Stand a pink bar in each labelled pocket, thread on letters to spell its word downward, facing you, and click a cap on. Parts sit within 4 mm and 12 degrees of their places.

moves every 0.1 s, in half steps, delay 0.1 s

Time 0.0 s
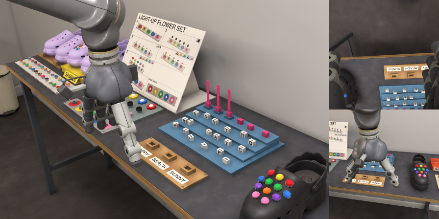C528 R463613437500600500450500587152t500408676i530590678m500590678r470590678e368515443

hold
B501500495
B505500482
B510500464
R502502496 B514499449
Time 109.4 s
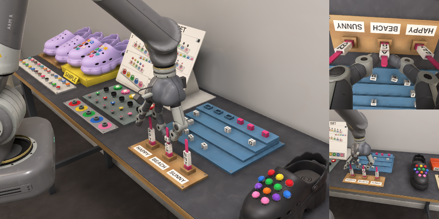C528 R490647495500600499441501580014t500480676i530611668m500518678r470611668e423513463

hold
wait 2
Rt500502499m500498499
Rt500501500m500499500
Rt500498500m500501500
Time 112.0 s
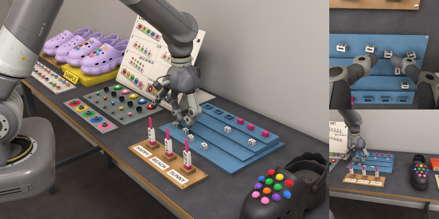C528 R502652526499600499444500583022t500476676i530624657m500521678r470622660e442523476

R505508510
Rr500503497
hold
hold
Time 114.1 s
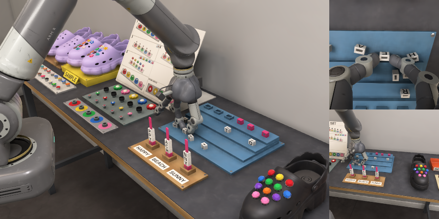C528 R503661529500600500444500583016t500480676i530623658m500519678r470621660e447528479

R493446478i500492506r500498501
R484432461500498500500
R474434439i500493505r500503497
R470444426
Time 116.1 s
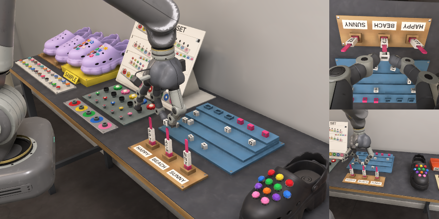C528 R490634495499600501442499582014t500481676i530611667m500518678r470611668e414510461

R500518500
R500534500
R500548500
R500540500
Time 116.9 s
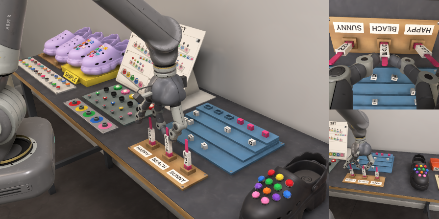C528 R490645495499600501442499582014t500481676i530611667m500518678r470611668e422512462

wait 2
Rt500501499m500498499r500503498
Rt500501500m500499500r500501500
Rt500498500m500501500
Rt500497500m500503500
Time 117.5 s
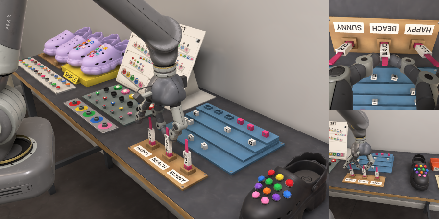C528 R490645495499600501442499582015t500480676i530611667m500519678r470612668e422512462

hold
Rt500497500i500501499
Ri500507495r500507495
Ri500510493r500510492
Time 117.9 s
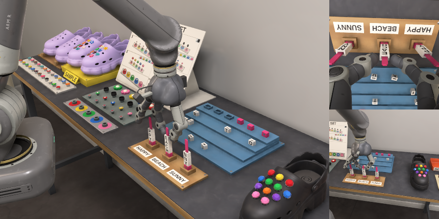C528 R490645495499600501442499582021t500477676i530612667m500522678r470612668e422512462

R500492500i500510493r500510492
R500476500i500506495
R500450500500508500500i500503497r500505496
R500424500500522500500i500503497r500503497
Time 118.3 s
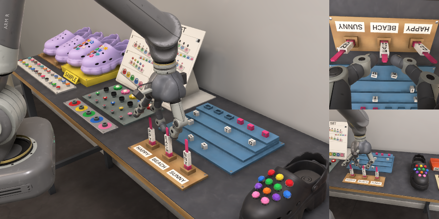C528 R490641495499600501443498582022t500476676i530622660m500522678r470622660e420512462

R503428518500534500500i500504496
R513458549502542500500r500503497
R520498573502548502500r500505496
R523530581500554502500i500503497
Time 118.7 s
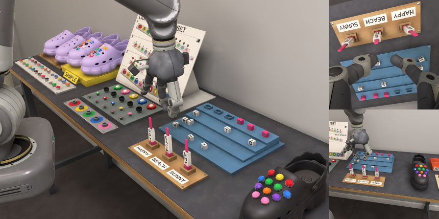C528 R492629502500600502467498595022t500476676i530621660m500522678r470621660e414510462

R523546583500556500500r500503497
R521550585502556500500
R521550585502554500500i500503497
R523550585502550498500
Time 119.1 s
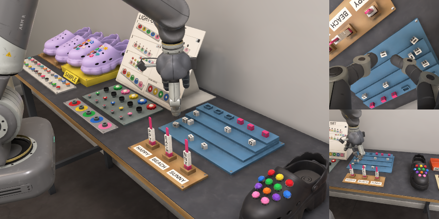C528 R496639520499600502510498600022t500476676i530620661m500522678r470625657e427515469

R523550583502544498500
R521550581502538498500i500503497
R518542567502526498500
R511530549i500503497
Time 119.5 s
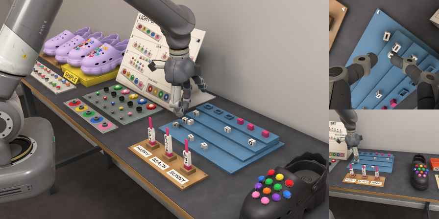C528 R501649538500600502541498591022t500476676i530619662m500522678r470625656e439523481

R508516530502502498500i500506494
hold
R500502502
hold
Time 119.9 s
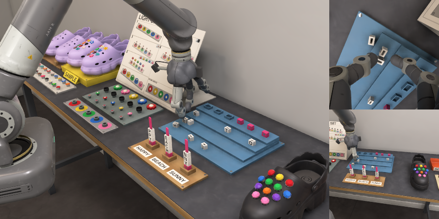C528 R503652543501600502543497590022t500476676i530619662m500522678r470625656e442527486

hold
R500506500
R500514500502498500500
R498522498
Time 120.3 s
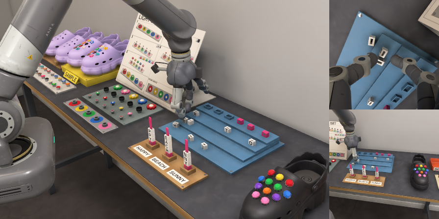C528 R502654543501600503543497590022t500476676i530619662m500522678r470625656e442527486

R500526498
R500522500e503508514
R500516500e501506512
R498508500e502502504
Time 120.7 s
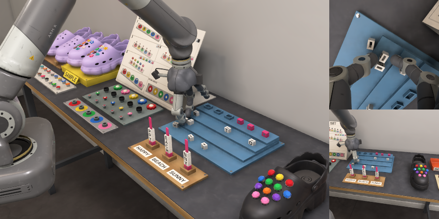C528 R502658543501600504542496591021t500476676i530619662m500521677r470625656e444529487

hold
Rm500502501
hold
Rt500504500m500499501
Rt500505500m500497501
Rt500505500m500497501
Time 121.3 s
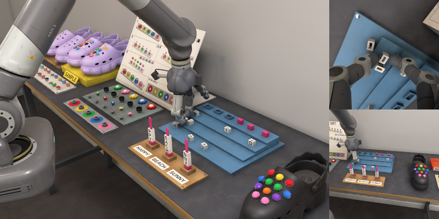C528 R502659543502600504542496591018t500478676i530619662m500519677r470625656e444529488

Rt500505500m500496500
Rt500505500m500495500
Rt500502499i500505495m500497499r500499501
R500500500t500502499i500503498m500496498r500494505
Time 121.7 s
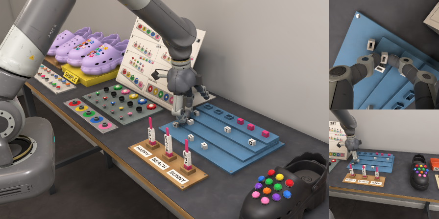C528 R502659543501600503542496591010t500482676i530619662m500515678r470625656e444529488

R500486500t500503499i500501499m500495498r500493506
R498466494500502500500i500499500r500492506
R492446474500506500500i500498502r500492506
R487438453500512500500i500494504r500493505
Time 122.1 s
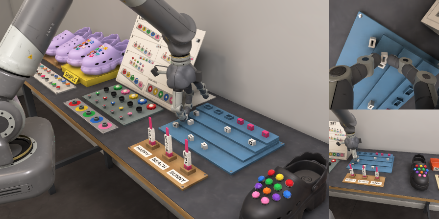C528 R502654542502600503543496590009t500483676i530618662m500515678r470617663e442527487

R482444429500518500500i500494505
R477456415500520500500
R475462411500522502500
R473464411500522502500i500501499r500499501
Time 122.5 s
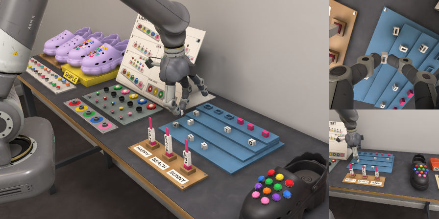C528 R498643526503600504555495584009t500483676i530613666m500515678r470612667e431518477

R475464411500522500500i500503498
R475462411498520500500
R475464413498518502500i500500499
R477468419498514502500i500501499r500499500
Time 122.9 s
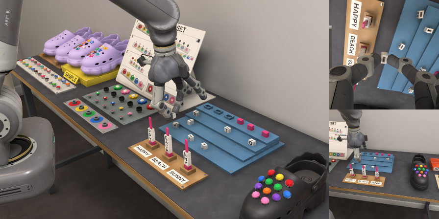C528 R491633504503600504569495573009t500483676i530615665m500515678r470611668e414510466

R482474437498508502500i500499500
R488482459i500496503
R495492480
hold
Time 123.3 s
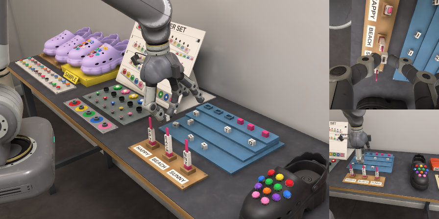C528 R488629495503600504571495570009t500483676i530613666m500515678r470610668e408509463

hold
R502500500
R502502500500502500500
R502514500498504502500
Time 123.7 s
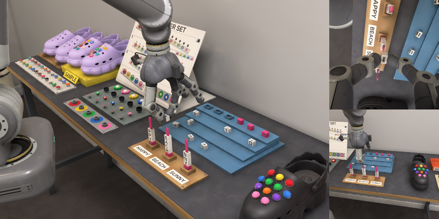C528 R489629494503600503571496570009t500483676i530611668m500515678r470610668e408509463

R500524500498504504500
R502524502498504502500
R500520500500502500500
R498518500
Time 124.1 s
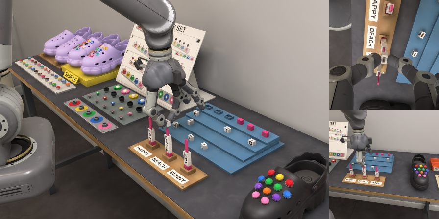C528 R489634494501600502573498568009t500483676i530611668m500515678r470610668e411509464

R500516500
R500520500
R500524500
R500522500
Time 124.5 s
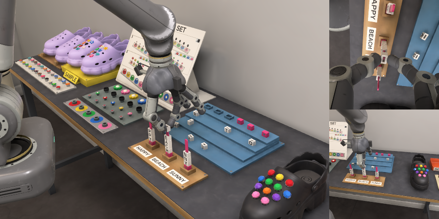C528 R488638494501600502573498568009t500483676i530611668m500515678r470610668e413510464

R500516500
hold
R500502500
hold
